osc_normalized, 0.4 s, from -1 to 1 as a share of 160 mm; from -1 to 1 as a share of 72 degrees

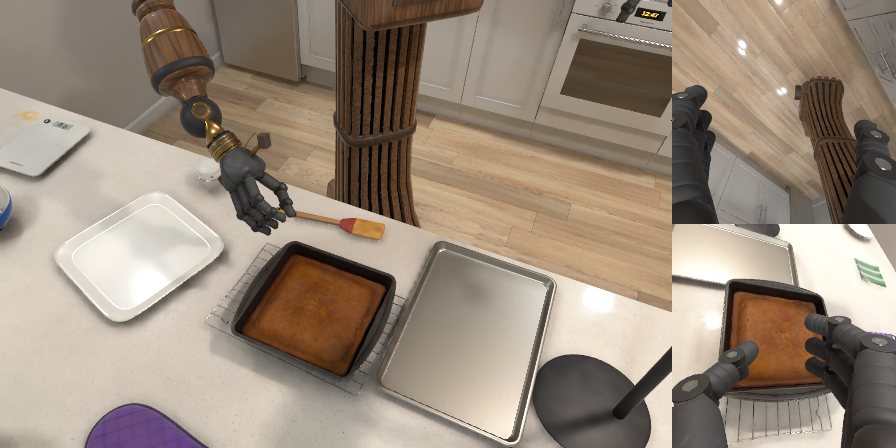R 555 -489 1119, 75 39 -53, 62 -68 38, 42, tips 0 -33 145, 23 27 146, 0 27 146, -23 27 146. L 435 369 1322, 0 0 -100, 0 -100 0, 126, tips 0 76 145, 23 -74 147, 0 -74 147, -23 -74 147. Camera 1218 -609 1818, -64 22 -74, 33 94 0

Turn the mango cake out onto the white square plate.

[-0.008, -0.017, -0.060, 0.062, 0.031, -0.117, 0.51, 0.000, 0.039, 0.001, 0.000, 0.011, 0.005, 0.000, 0.011, 0.005, 0.000, 0.011, 0.005, 0.000, 0.000, 0.000, 0.000, 0.000, 0.000, -1.00, 0.000, 0.000, 0.000, 0.000, 0.000, 0.000, 0.000, 0.000, 0.000, 0.000, 0.000, 0.000]
